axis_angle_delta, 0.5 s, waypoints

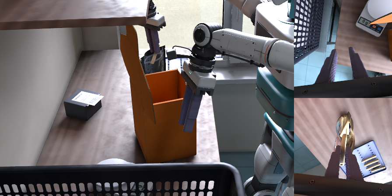R 432 -465 235, -12 -9 -99, 63 -78 0, 13. L 466 212 332, 27 11 -96, 8 -99 -9, 30. Base. Camera 693 1160 1045, -11 -84 -54, -98 17 -6

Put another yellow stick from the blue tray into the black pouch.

right position: -0.4 -0.3 -7.5; rotation: 0.18 -0.57 -0.80 0.6; gripper: 1.2
